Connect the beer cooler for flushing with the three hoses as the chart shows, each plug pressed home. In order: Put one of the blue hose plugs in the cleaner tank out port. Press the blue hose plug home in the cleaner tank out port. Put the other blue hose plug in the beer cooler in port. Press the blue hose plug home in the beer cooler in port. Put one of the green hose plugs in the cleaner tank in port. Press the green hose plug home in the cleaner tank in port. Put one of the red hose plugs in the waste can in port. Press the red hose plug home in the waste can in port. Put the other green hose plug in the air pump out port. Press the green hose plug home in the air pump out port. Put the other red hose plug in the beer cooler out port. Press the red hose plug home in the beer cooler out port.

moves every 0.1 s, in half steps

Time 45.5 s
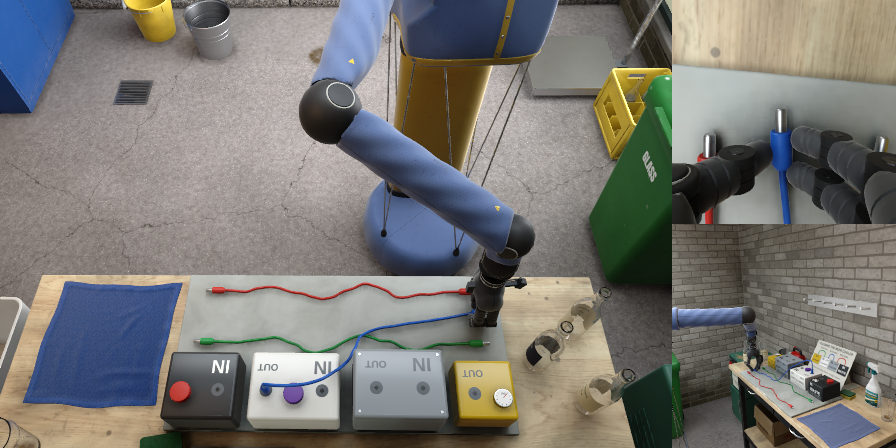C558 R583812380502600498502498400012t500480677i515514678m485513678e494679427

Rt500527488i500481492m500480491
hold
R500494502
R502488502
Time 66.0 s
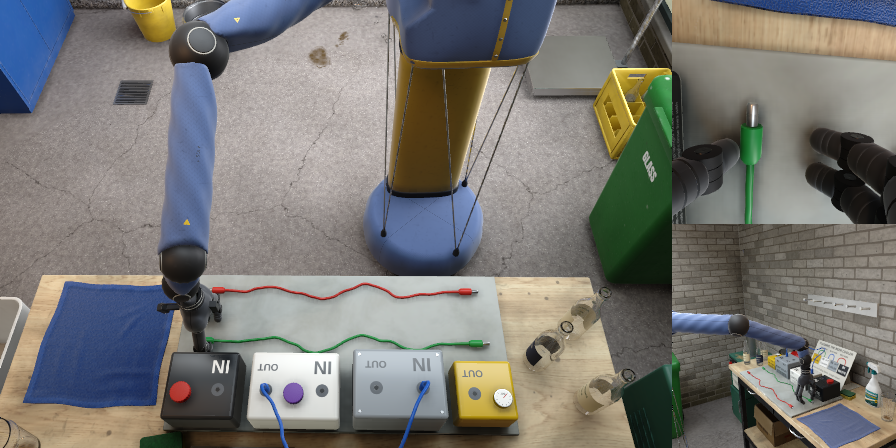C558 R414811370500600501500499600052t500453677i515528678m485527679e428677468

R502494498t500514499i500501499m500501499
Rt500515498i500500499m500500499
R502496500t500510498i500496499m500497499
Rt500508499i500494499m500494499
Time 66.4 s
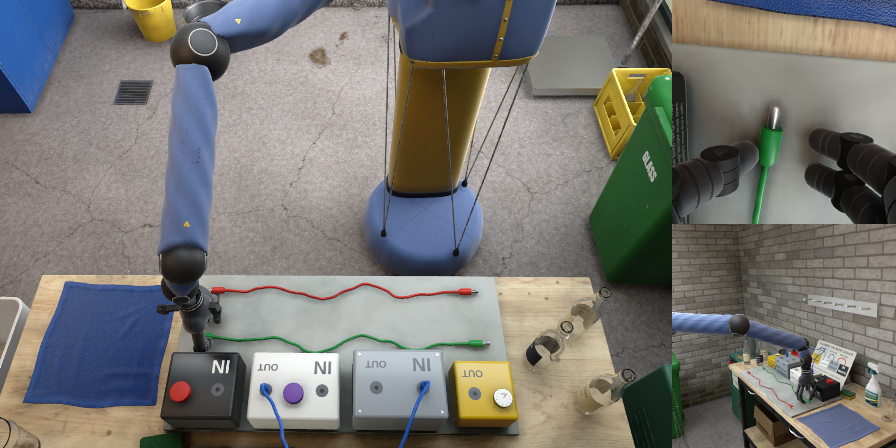C558 R414811369500600501500499600035t500470675i515527677m485527677e429677468

R504496501t500502502i500497501m500496501
R502496500502500502500t500501502i500498501m500498501
R502496500t500498501i500502501m500501501
Rt500504498i500498499m500498499e514518486
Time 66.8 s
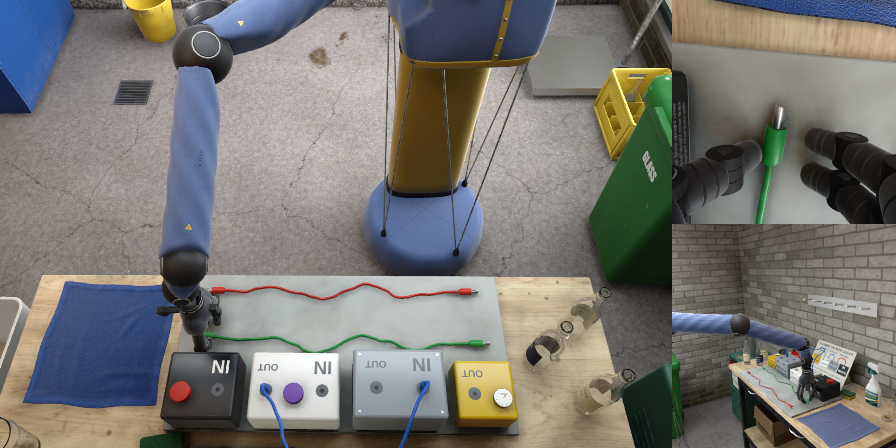C558 R414811368499600502500498600032t500471677i515526678m485525678e430677466

R502496502t500507498i500495499m500495499
R502496502e510524488
R502498502t500500501i500500501m500499500e510528488
R503502504i500503501m500503501e510524488
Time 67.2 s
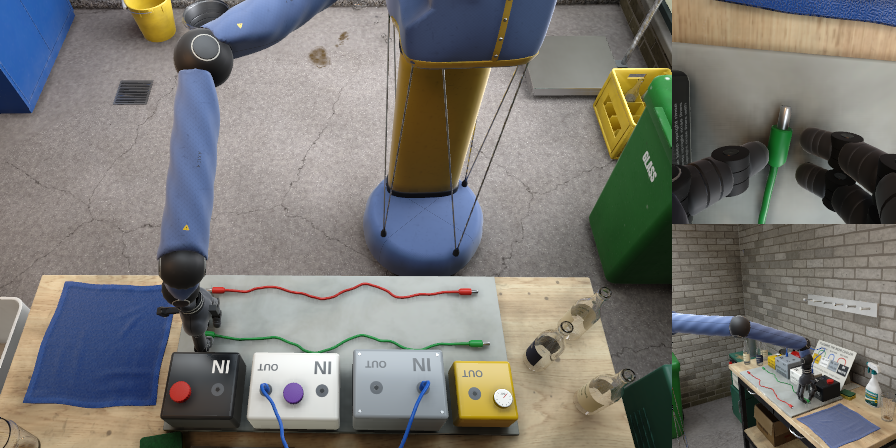C558 R414811368499600502500498600024t500476676i515522678m485521677e430679466

R502500502t500497502i500503501m500504501e514514488
hold
R503496504
Rt500504500i500496500m500496500
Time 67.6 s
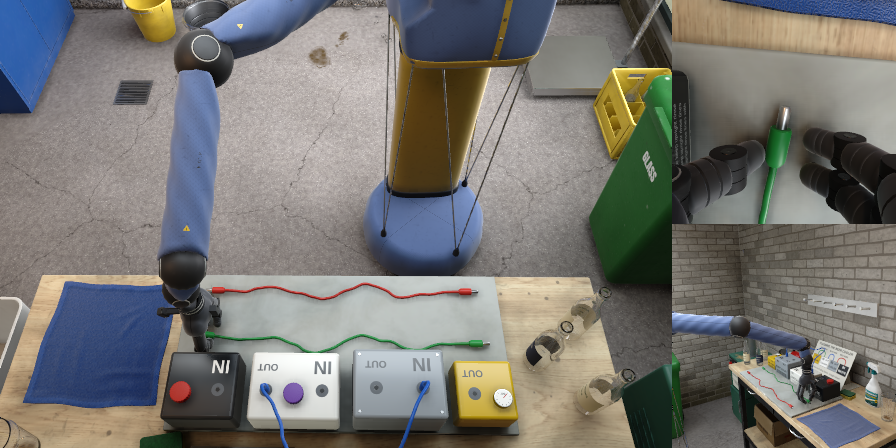C558 R414812368499600502500498600028t500473677i515524678m485524678e430680466

Rt500506500i500495500
Ri500495500m500495500
Rt500500499i500495500m500495500
Ri500495500m500495500
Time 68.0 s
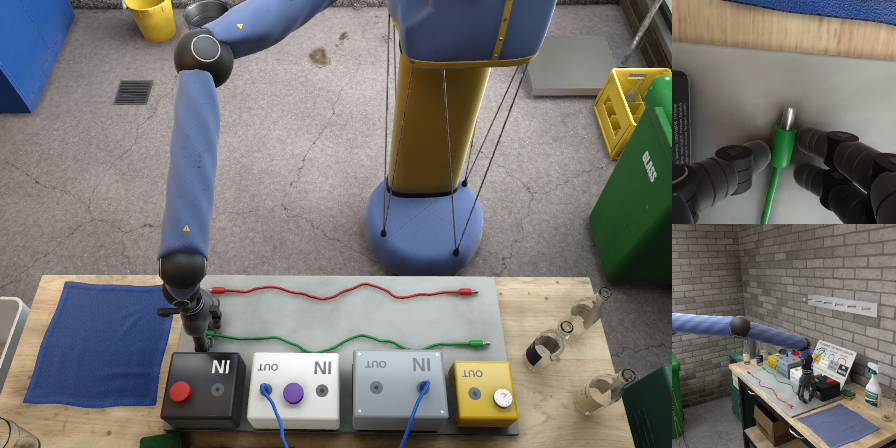C558 R414812368499600502500498600019t500477677i515518678m485518678e430680466

Rt500498500i500495500m500495500
Ri500495500m500495500
Ri500501500m500495500
Ri500501500m500495500
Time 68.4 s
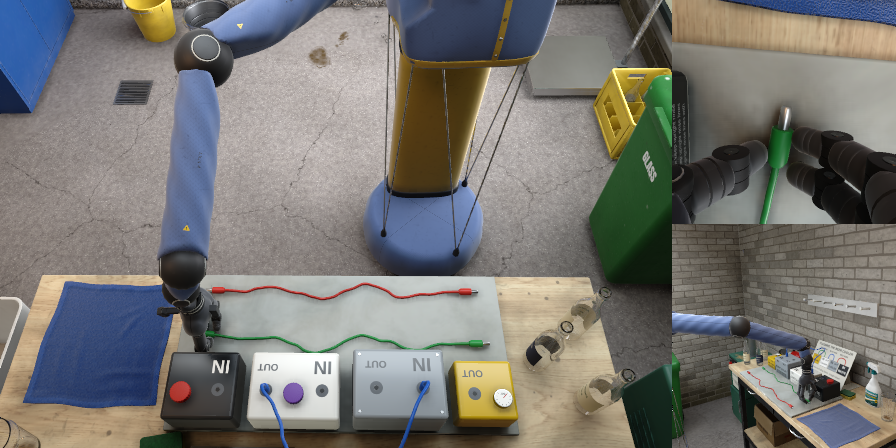C558 R414812368499600502500498600016t500475677i515516678m485512678e430680466

Rm500495500
Rm500495500
Rt500509497i500492498m500495498
Rt500518493i500486494m500489494
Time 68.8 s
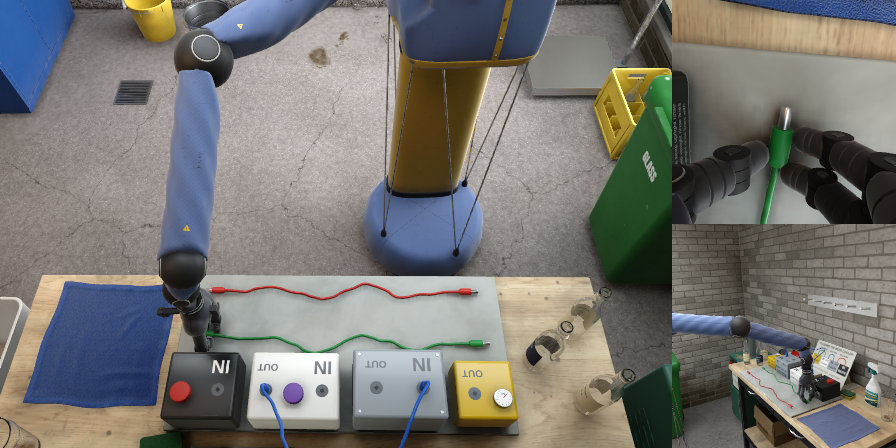C558 R414812368499600502500498600011t500478676i515515678m485508678e430680466

Rt500522491i500483493m500487493
Ri500484493m500486493
R503490504t500520492
R503484504i500484493
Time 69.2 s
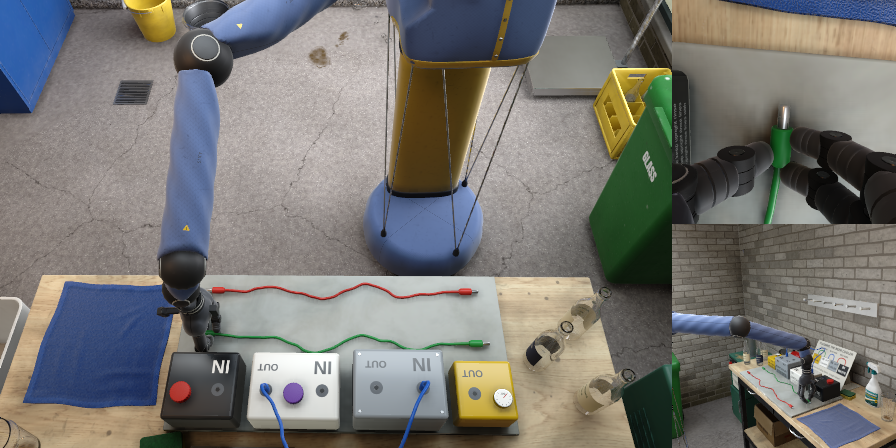C558 R414811368499600502500498600008t500480676i515514677m485508677e430680466

R502478502t500520491m500485493
R502478502t500521491i500483493
R503484504
Rm500484492
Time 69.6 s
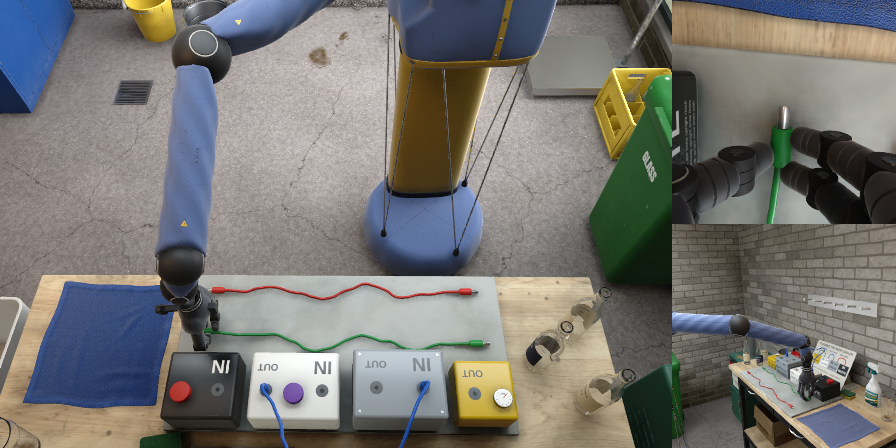C558 R414808368499600502500498600008t500481676i515514678m485508677e429678467

Rt500522490i500482492
hold
R503492504t500525488i500479491m500481490
R507472503498504500500t500530485i500475489m500477488
R515452504496510499500t500530484i500475488m500476487
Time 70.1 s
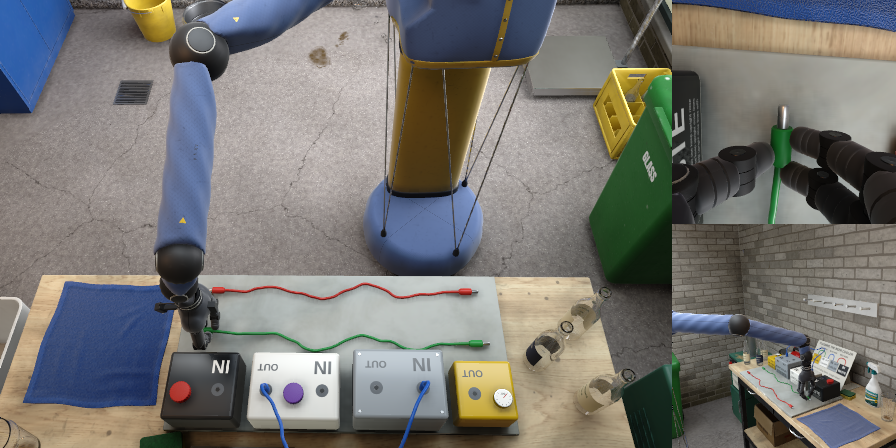C558 R414806368499600502501498600007t500481675i515513678m485508677e428677468

R527440502490518498500t500531484
R538438498485526496500i500474487
R547444493483530496500
R555450488483532494500
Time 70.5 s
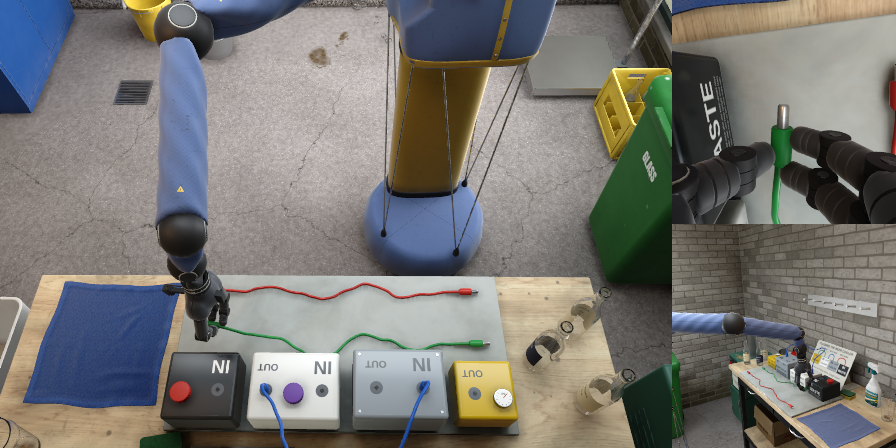C558 R423793366501600490521509597007t500482675i515513678m485508677e420672478

R558458485483532492500
R558462483483530492500
R560464481484530490500
R562466481484530490500e490502514
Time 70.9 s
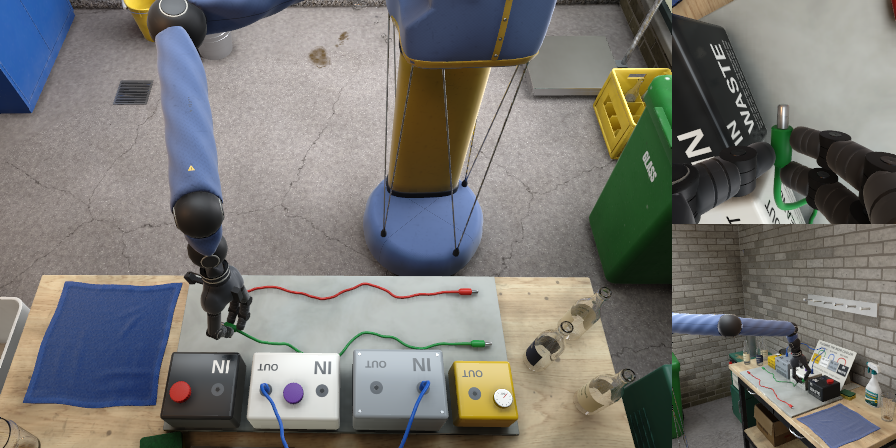C558 R436785361503597478545519587007t500482675i515513678m485508677e416672485

R564472480482530488500e494500511
R565472476482530488500e492508511
R561476477484528488500e495516507
R561478475484528486500e497516505
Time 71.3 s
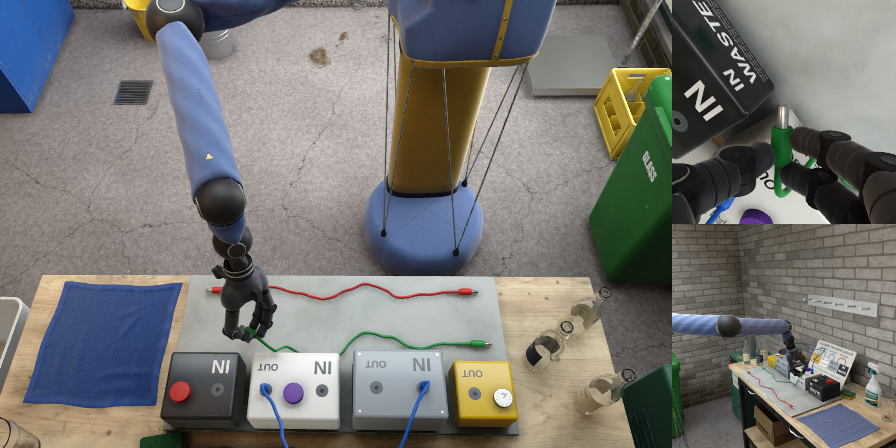C558 R448781357504594466562524574006t500482675i515513678m485508677e414672487

R563480473484528484500e498516502
R565480472484528484500
R564484470484526484500
R562488469483526482500
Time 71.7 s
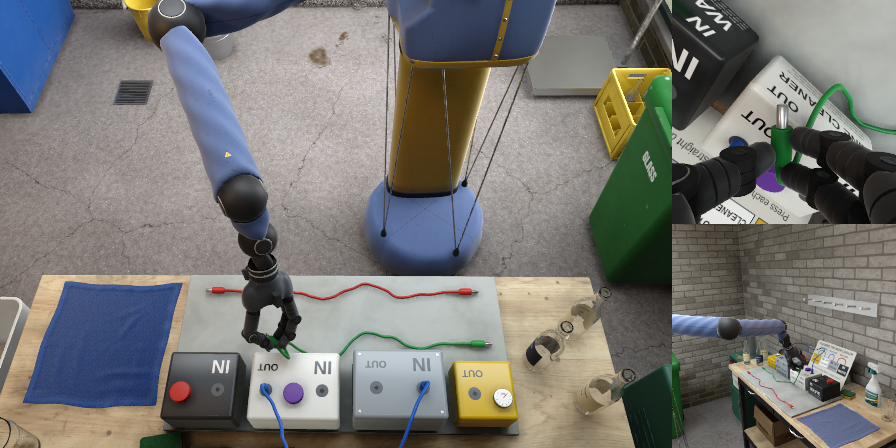C558 R463777349506588453581523554006t500482675i515513678m485508677e414675487

R560486465483526480500
R559490463483526480500
R559492461483526480500
R557496459483526480500e515524480
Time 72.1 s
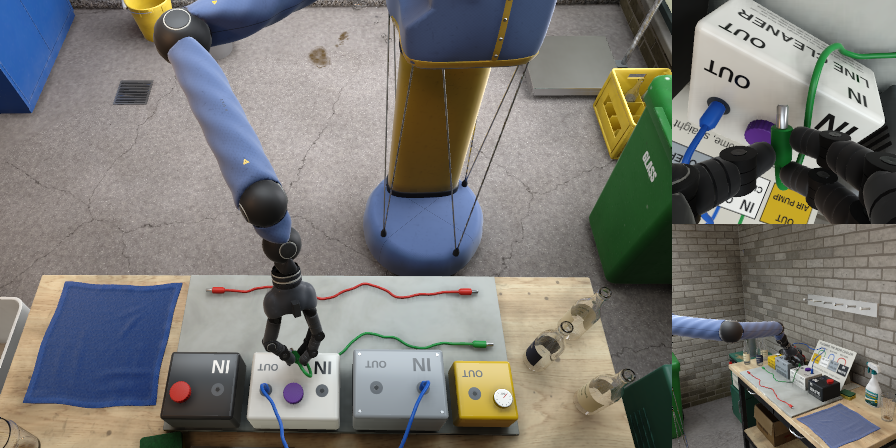C558 R475776340507581442593516534006t500482675i515513678m485508677e416680483

R550498454483524478500e515524480
R545502451483522478500e519532477
R539506450485522478500e519536477
R533506451485520480500e521534477
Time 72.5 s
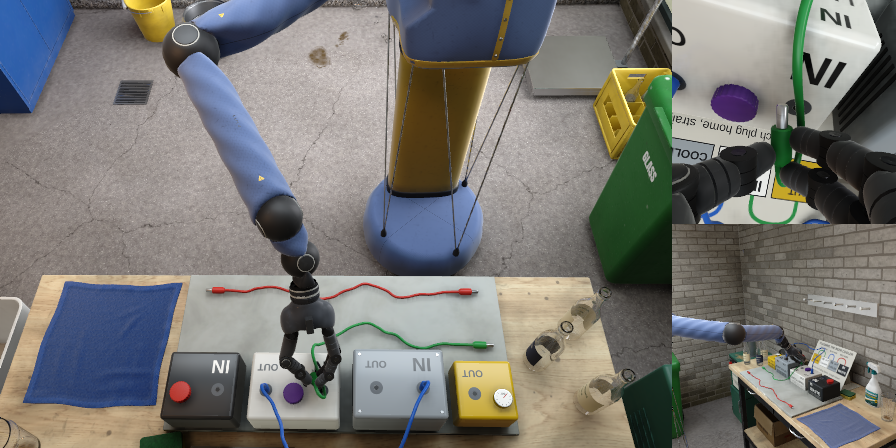C558 R484777328509573432599503516006t500482675i515513678m485508677e420685478

R524510458490512487500e523528474
R513506468
R506502483
hold
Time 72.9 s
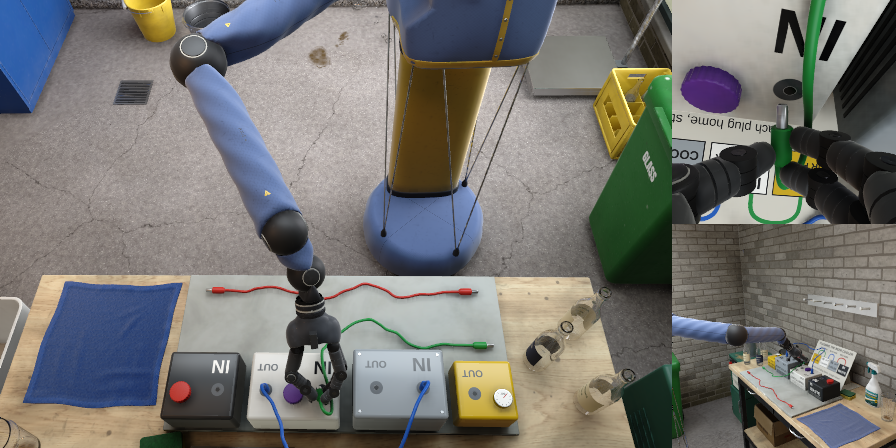C558 R486779322509571430599499512006t500482675i515513678m485508677e424688474

R503496504498500500500
hold
R504498501498500500500
hold
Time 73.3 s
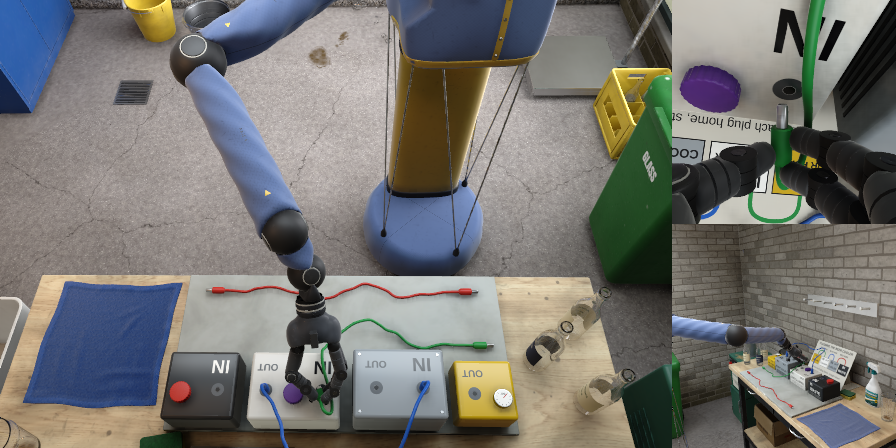C558 R487779322509570430599500512006t500482675i515513678m485508677e424688474

R502496502
R503496504496500501500
R503496508484500498500
R502498512471502496500
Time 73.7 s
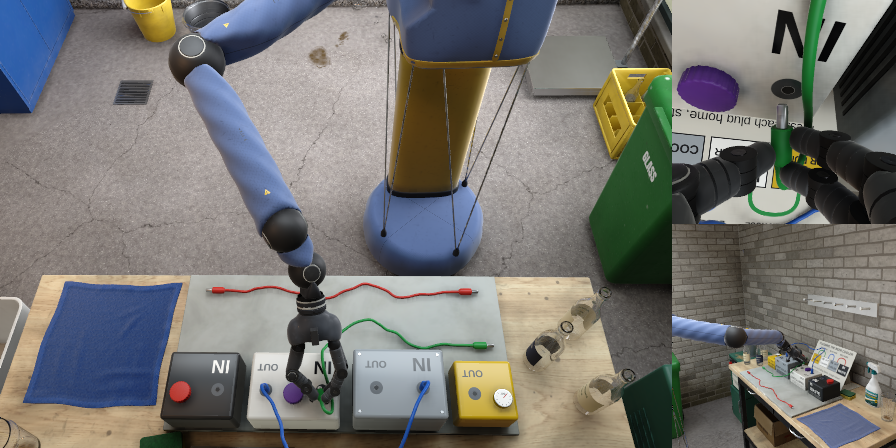C558 R487779322509565424599500512006t500482675i515513678m485508677e422690476

R500500514467502493500
R502502514465500493500
R502502514463500495500
R504504514463502495500e493540521
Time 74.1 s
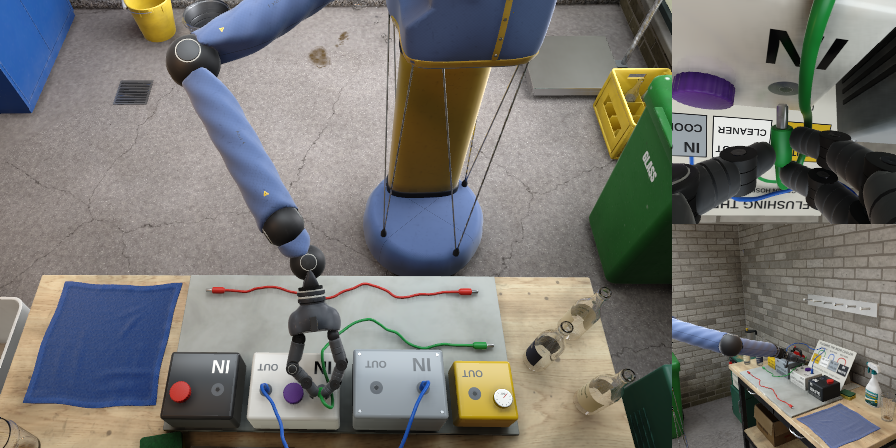C558 R487779324511544411599498511006t500482675i515513678m485508677e417698485

R504504514465502493500e498542516
R502504514465500493500
R500506514463500495500
R500508514463500495500
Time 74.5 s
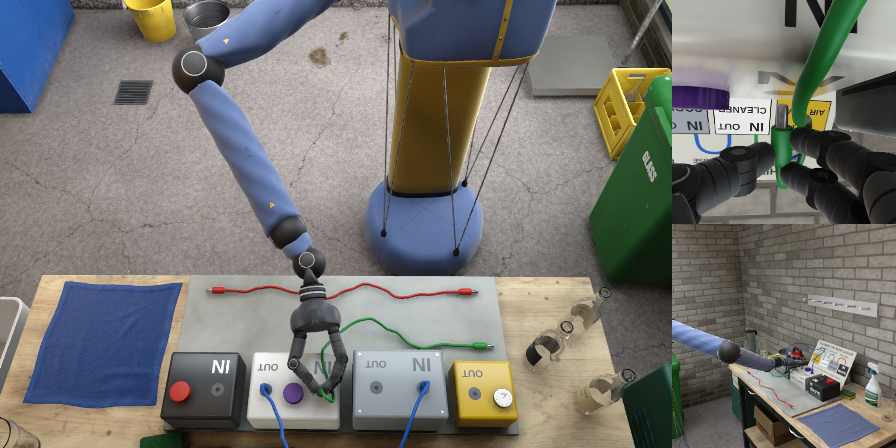C558 R487780326512520403599497512006t500482675i515513678m485508677e417707488

R500508514463500493500
R500510516465500495500
R500510512477502497500
R501510506
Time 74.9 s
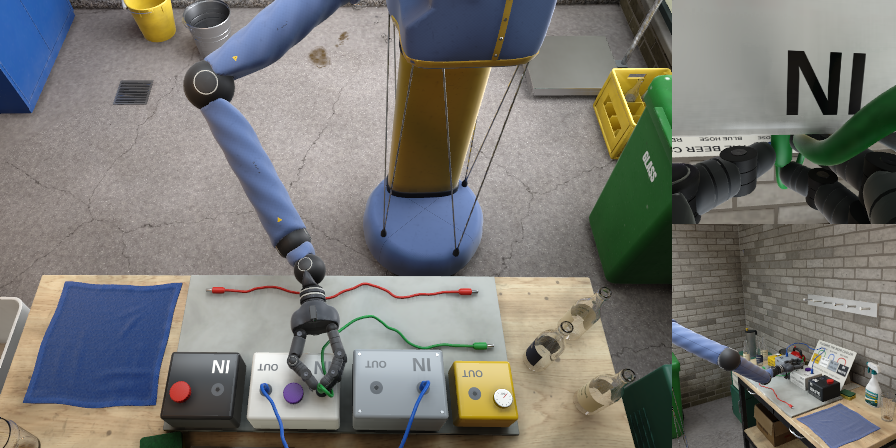C558 R487782328512502401599496512006t500482675i515513678m485508677e421718488

R503508504e510510488
R503508504
R502508502
R502512500
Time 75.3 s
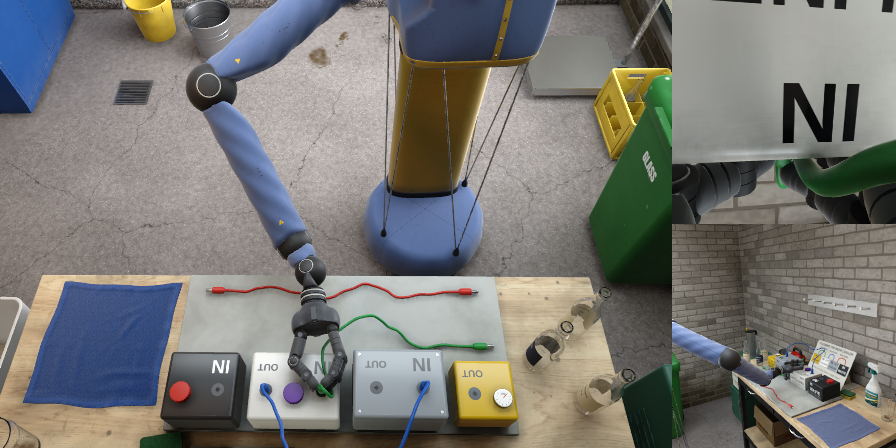C558 R487784328512501401599496512006t500482675i515513678m485508677e422719486

R502514500
R502516502
hold
hold
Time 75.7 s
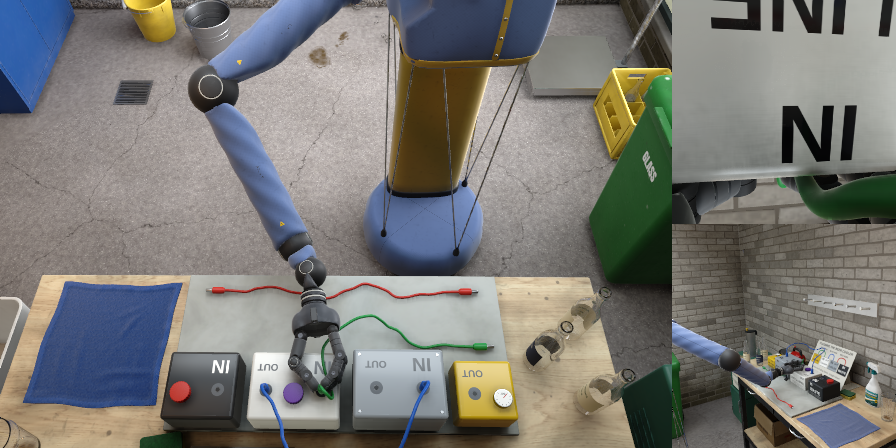C558 R487785329512501401599495512006t500482675i515513678m485508677e423720486

hold
hold
R504498501t500529485i500475488m500477488
R508492501t500521490i500483492m500486492
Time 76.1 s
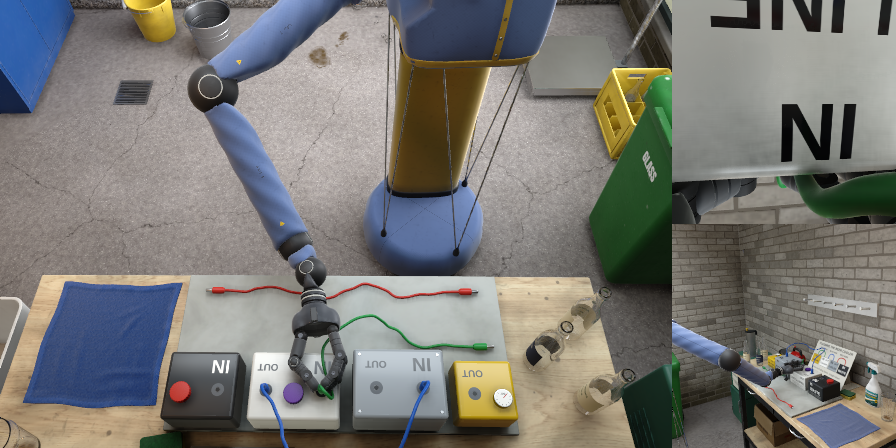C558 R487785329512501401599495512006t500482675i515513678m485508677e423720486

R508490501t500506498i500498498m500502498
Rt500496501i500508500m500513500
Rt500495502i500509501m500514501
R506492501502498502500t500494502i500509501m500512502
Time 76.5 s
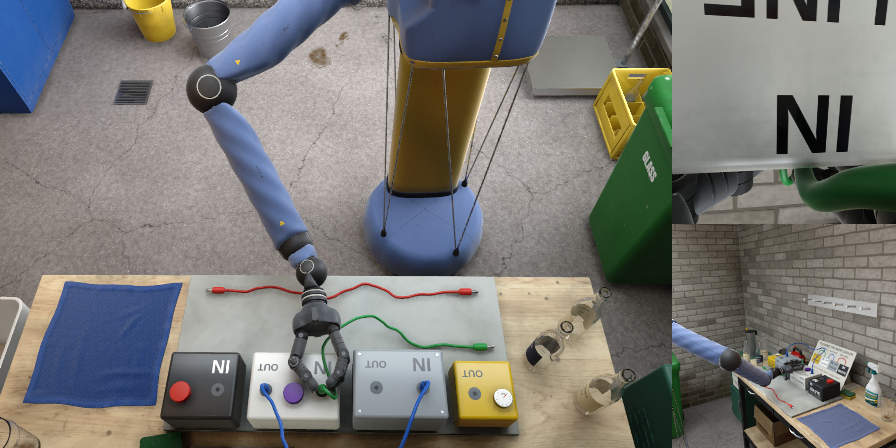C558 R487785329512501401599496512019t500478676i515519677m485520678e423720486

R504492501515498504500t500496501i500507501m500505501
R500490500527500506500m500501500
R500488500532500509500i500504501m500499500
R500490502534498513500t500501500
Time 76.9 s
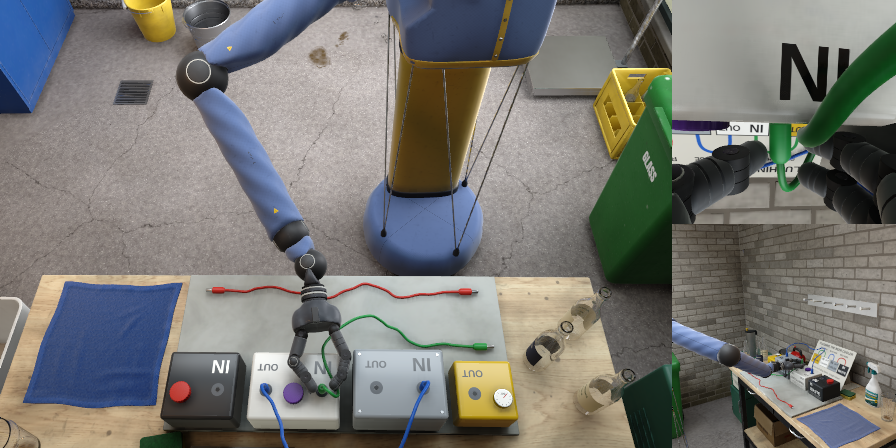C558 R487784328512521403599499512025t500475677i515524678m485522678e418711488

R499490504535496515500i500501501e484440500
R500488502535496515500e491442493
R500488500535496515500i500499500e496448488
R500490502533494515500e503456481
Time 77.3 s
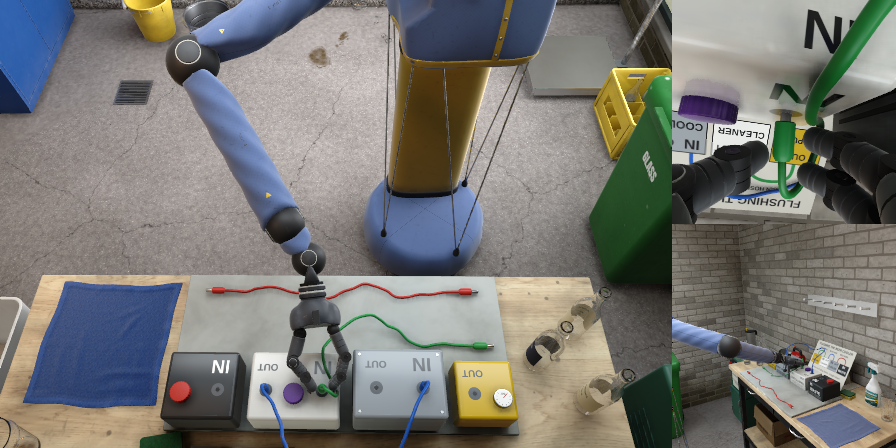C558 R487783328511541410599506515024t500476677i515524679m485522678e416700487

R500490502533492517500i500498500
R500490500533492517500i500498500
R500490498533490517500
R500490498533490517500
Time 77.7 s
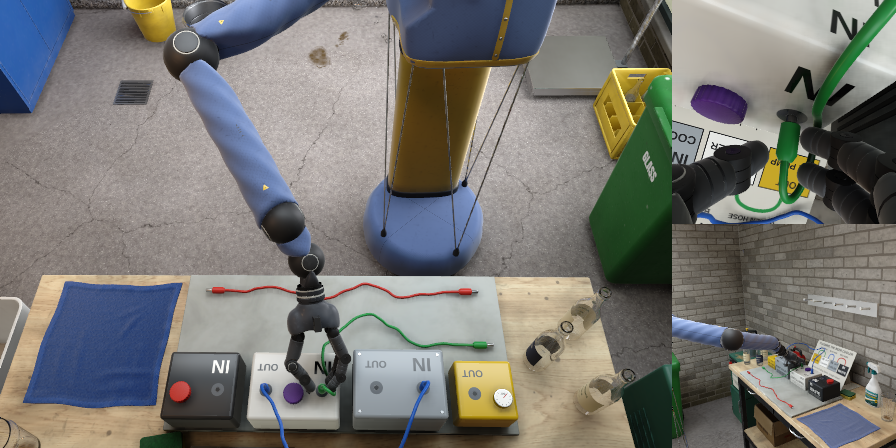C558 R486782328510564424596515525023t500477677i515522679m485522678e418691482

R502490500531488516500i500499499
R502490500531488516500
R500490498531486518500e542462443
R500490498531486518500e549462438
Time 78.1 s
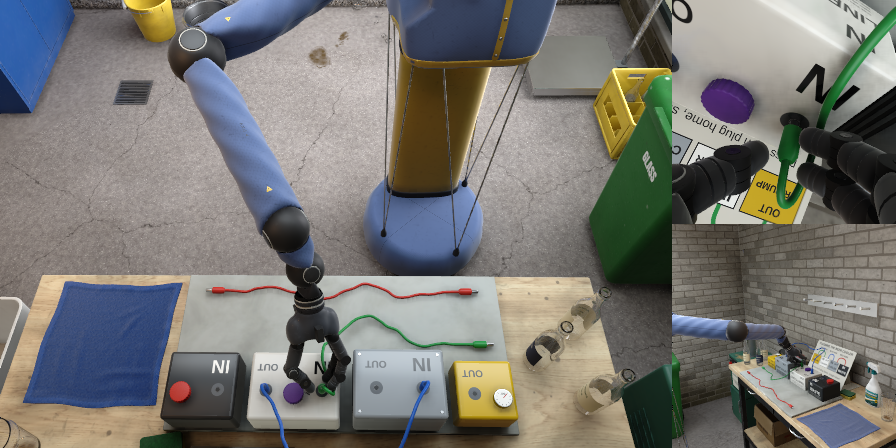C558 R485781328508578438591519536022t500477677i515521678m485522678e425683473

R501490496531486516500e552470440
R502492498528486514500e554474441
R502492498517490508500
R502494500507496503500
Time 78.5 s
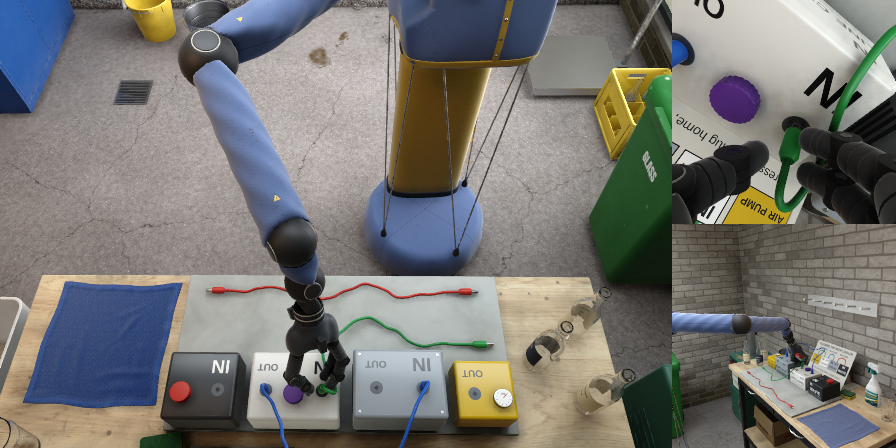C558 R485780327506589454585519549022t500477677i515521678m485522678e433677463

hold
R503496504
Rt500505500i500497501m500495500
Rt500506500i500496501
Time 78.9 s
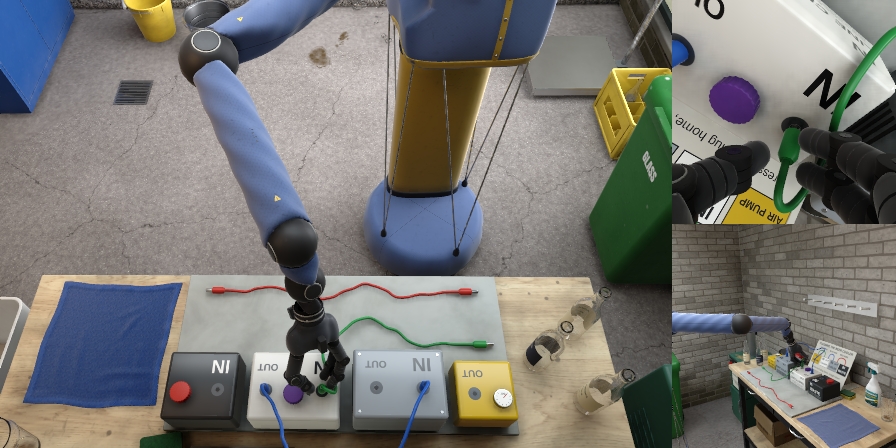C558 R485780328506589455585519549019t500479677i515520678m485520678e434677463

Rt500506500i500496500m500495500
Rt500506500i500494500m500494500
Rt500506500i500494500m500494500
Rt500506500i500495500m500494500
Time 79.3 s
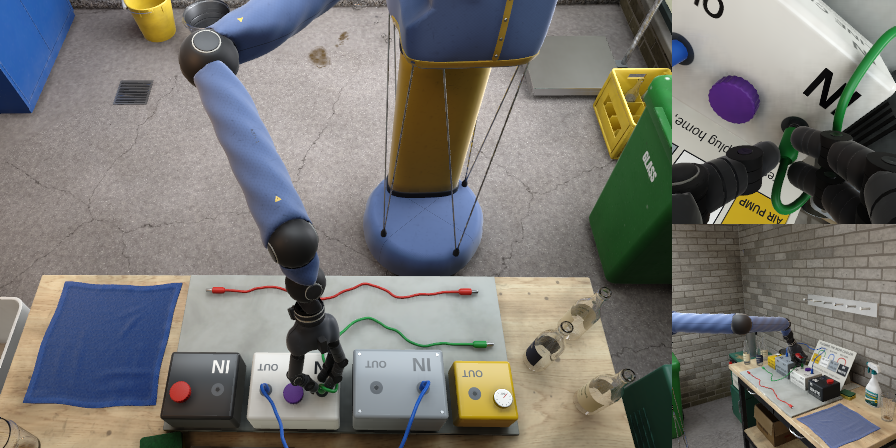C558 R485780327506589455585519549005t500486677i515514679m485513678e434677462

Rt500506500i500494500m500494500
Rt500501499i500494499m500499499
Ri500494500
Ri500494500
